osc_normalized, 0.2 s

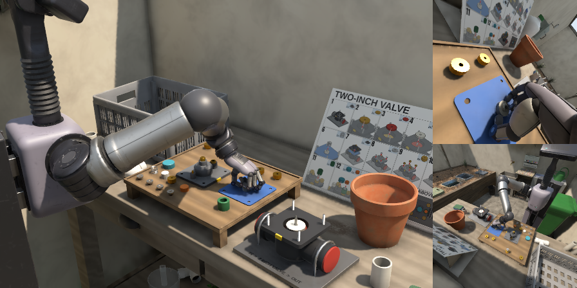R 512 -129 60, 0 1 -100, 46 -89 -1, 19, tips 13 17 90, 14 61 91, 5 36 63, -8 34 56. Base. Camera -179 -1133 768, 47 78 -42, 85 -53 -4

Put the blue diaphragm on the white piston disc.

[0.001, 0.002, -0.004, 0.000, 0.000, 0.000, 0.53, 0.000, 0.000, 0.000, 0.000, 0.000, 0.000, 0.000, 0.000, 0.000, 0.000, 0.000, 0.000, 0.000, 0.000, 0.000]
